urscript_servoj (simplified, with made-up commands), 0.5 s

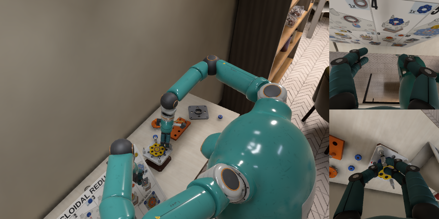R joints 93 40 -76 109 88 -77 -32, 387 8 126, 0 15 -99, -50 85 13, 2, tips 0 -11 146, 12 11 147, -12 5 146. L joints 130 102 -115 134 -74 79 -40, 313 322 218, -1 0 -100, 0 -100 0, 73, tips 0 46 146, 12 -44 147, -12 -45 147. Torso joints 473. Base. Camera -83 642 1082, 43 -59 -69, -82 -58 -2
right: servoj([1.6300, 0.7009, -1.3249, 1.9099, 1.5386, -1.3441, -0.5511])
right: rq_move(251)
right: set_thumb([0.000, -0.011, 0.146])
right: set_index([0.012, 0.011, 0.147])
right: set_middle([-0.012, 0.005, 0.146])
left: servoj([2.2742, 1.7819, -2.0112, 2.3314, -1.2844, 1.3769, -0.6960])
left: rq_move(107)
left: set_thumb([0.000, 0.046, 0.146])
left: set_index([0.012, -0.044, 0.147])
left: set_middle([-0.012, -0.045, 0.147])
set_torso([0.473])
set_base([0.000, 0.000, 0.0000])

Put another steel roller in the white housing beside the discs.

right: servoj([1.6145, 0.6912, -1.3371, 1.9009, 1.5183, -1.3328, -0.5537])
right: rq_move(255)
right: set_thumb([0.000, -0.007, 0.144])
right: set_index([0.012, 0.005, 0.145])
right: set_middle([-0.012, 0.006, 0.146])
left: set_index([0.012, -0.045, 0.147])
left: set_middle([-0.012, -0.044, 0.147])
set_base([0.000, 0.000, 0.0001])
